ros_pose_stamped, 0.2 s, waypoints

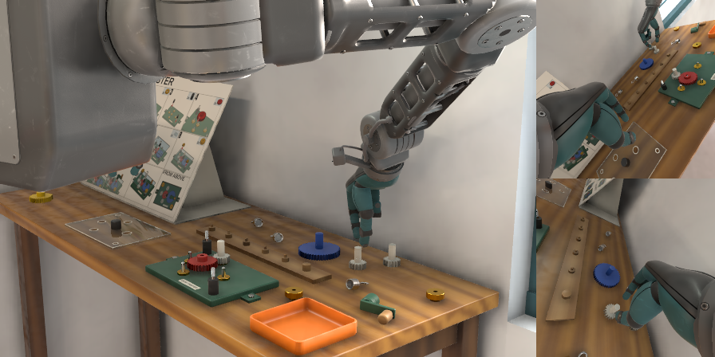R 599 -114 858, -1 0 -100, 73 68 -1, 14, tips 15 27 124, 15 67 125, 6 43 75, -10 40 66. L 472 299 944, 0 0 -100, -76 65 0, 12, tips 15 -28 124, 15 -66 126, 7 -43 74, -10 -40 66. Base. Camera -546 -700 1278, 80 54 -24, 56 -83 -1
right_pose: {position: {x: 0.5990, y: -0.1141, z: 0.8579}, orientation: {x: -0.401, y: -0.916, z: 0.003, w: 0.002}}
right_gripper: {position: 0.0136}
right_thumb: {thumb_x: 0.0149, thumb_y: 0.0266, thumb_z: 0.1241}
right_index: {index_x: 0.0153, index_y: 0.0669, index_z: 0.1254}
right_middle: {middle_x: 0.0064, middle_y: 0.0434, middle_z: 0.0745}
right_ring: {ring_x: -0.0100, ring_y: 0.0405, ring_z: 0.0659}
left_pose: {position: {x: 0.4720, y: 0.2994, z: 0.9436}, orientation: {x: -0.420, y: 0.908, z: -0.001, w: 0.002}}
left_gripper: {position: 0.0121}
left_thumb: {thumb_x: 0.0152, thumb_y: -0.0276, thumb_z: 0.1244}
left_index: {index_x: 0.0150, index_y: -0.0662, index_z: 0.1258}
left_middle: {middle_x: 0.0067, middle_y: -0.0433, middle_z: 0.0744}
left_ring: {ring_x: -0.0099, ring_y: -0.0404, ring_z: 0.0658}
base: {forward: 0.0000, left: 0.0000, turn_left: 0.000}

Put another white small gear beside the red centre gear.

right_pose: {position: {x: 0.5983, y: -0.1140, z: 0.8544}, orientation: {x: -0.401, y: -0.916, z: 0.003, w: 0.002}}
right_gripper: {position: 0.0137}
right_thumb: {thumb_x: 0.0149, thumb_y: 0.0264, thumb_z: 0.1241}
right_index: {index_x: 0.0150, index_y: 0.0673, index_z: 0.1255}
right_middle: {middle_x: 0.0063, middle_y: 0.0435, middle_z: 0.0739}
right_ring: {ring_x: -0.0100, ring_y: 0.0405, ring_z: 0.0660}
left_pose: {position: {x: 0.4719, y: 0.2994, z: 0.9436}, orientation: {x: -0.420, y: 0.908, z: -0.001, w: 0.002}}
left_gripper: {position: 0.0120}
left_thumb: {thumb_x: 0.0153, thumb_y: -0.0272, thumb_z: 0.1244}
left_index: {index_x: 0.0149, index_y: -0.0660, index_z: 0.1257}
left_middle: {middle_x: 0.0067, middle_y: -0.0434, middle_z: 0.0746}
left_ring: {ring_x: -0.0099, ring_y: -0.0404, ring_z: 0.0659}
